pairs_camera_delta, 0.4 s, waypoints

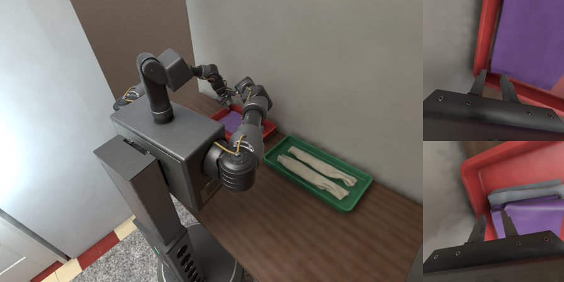R 271 -131 1343, 35 49 80, -65 74 -18, 33. L 121 -231 1473, 41 54 73, -65 74 -18, 33. Base. Camera 1755, -9 -72 -68

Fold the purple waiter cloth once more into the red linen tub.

R: position x=-32 y=-10 z=-47 rotation rx=-4.1 ry=-2.7 rz=+3.4 grip=+7 | L: position x=-33 y=-13 z=-48 rotation rx=-4.1 ry=-2.9 rz=+3.5 grip=+7 | base forward=+0 left=+0 turn_left=+0.0
